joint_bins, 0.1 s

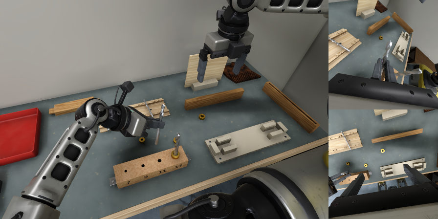R joints 128 10 -103 84 128 -90 69, 403 10 237, 0 0 -100, 0 -100 0, 110. L joints 49 81 -49 116 -49 62 -40, 374 206 115, 7 -81 -58, -90 -31 32, 10. Torso joints 362. Base. Camera 31 323 577, 63 -24 -74, -34 -94 3

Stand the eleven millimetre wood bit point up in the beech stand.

128 128 128 128 128 128 128 255 117 138 127 127 155 132 85 0 128 128 128 128
